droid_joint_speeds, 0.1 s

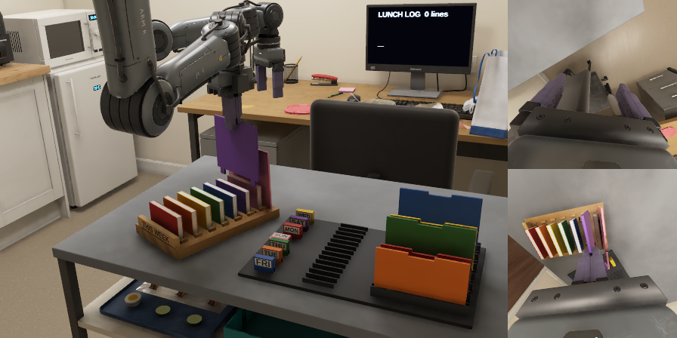R joints -1 -6 -40 104 -18 -107 132, 314 48 1062, 0 0 -100, 96 27 0, 4. L joints 23 4 11 75 0 -99 -11, 555 350 1048, 0 0 -100, 0 100 0, 94. Torso joints 689. Base. Camera -128 -1056 1410, 38 85 -36, 91 -42 -4

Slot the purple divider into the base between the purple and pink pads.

[0.00, 0.08, -0.06, -0.12, 0.02, 0.17, 0.05, 1.00, -0.01, 0.00, 0.00, 0.01, 0.00, 0.00, 0.00, 0.00, -0.001, 0.000, 0.000, 0.00]
